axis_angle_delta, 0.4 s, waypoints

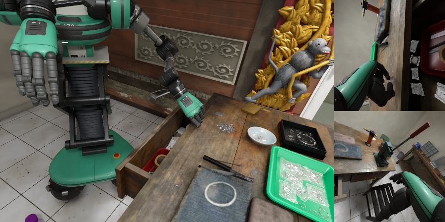R 576 17 266, 0 0 -100, 100 0 0, 96, tips 15 -12 123, 21 106 124, 4 106 125, -13 107 122, -28 104 102. L 466 462 21, -3 56 -83, -100 -8 -2, 1, tips 18 -34 106, 18 -57 108, 6 -44 67, -10 -42 59, -22 -40 54. Camera 1006 128 461, -79 29 -53, 29 95 8

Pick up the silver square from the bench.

right position: 0.0 0.0 0.0
left position: 0.0 0.1 1.7; rotation: 0.10 0.91 0.39 0.1; gripper: 0.0; thumb: 0.0 -0.3 -0.1; index: 0.1 0.3 -0.1; middle: 0.0 0.0 0.0; ring: 0.0 0.0 0.1; little: 0.0 0.0 0.0
